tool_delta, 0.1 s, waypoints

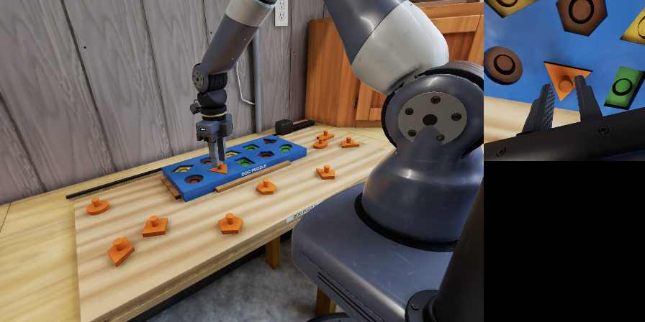R -84 290 640, 0 100 0, 47 0 88, 28. Base. Camera 372, -3 42 91, 100 6 0

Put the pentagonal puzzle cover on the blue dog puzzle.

R465456482501499501500 B500500500
